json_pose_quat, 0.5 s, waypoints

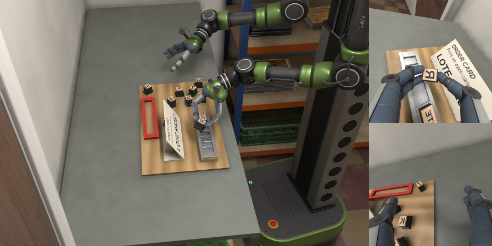R 509 -287 113, 84 -1 -55, -12 -98 -17, 126, tips 0 -75 146, 12 74 147, -12 74 147. L 501 92 104, 59 50 -63, 77 -58 27, 22, tips 0 19 144, 12 -20 146, -12 -20 146. Base. Camera 864 1147 1116, -20 -71 -68, -96 29 -2
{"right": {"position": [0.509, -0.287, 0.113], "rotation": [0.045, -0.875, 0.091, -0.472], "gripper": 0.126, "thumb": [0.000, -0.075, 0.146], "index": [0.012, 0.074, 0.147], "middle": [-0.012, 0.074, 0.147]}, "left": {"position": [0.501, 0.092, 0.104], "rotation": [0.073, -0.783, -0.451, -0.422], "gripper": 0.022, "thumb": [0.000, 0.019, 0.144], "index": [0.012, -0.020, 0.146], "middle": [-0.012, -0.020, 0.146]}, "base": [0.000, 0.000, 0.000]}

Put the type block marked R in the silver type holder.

{"right": {"position": [0.509, -0.288, 0.113]}, "left": {"position": [0.482, 0.062, 0.107], "rotation": [0.193, -0.722, -0.585, -0.316], "gripper": 0.007, "thumb": [0.000, 0.001, 0.137], "index": [0.012, -0.003, 0.140], "middle": [-0.012, -0.002, 0.140]}}
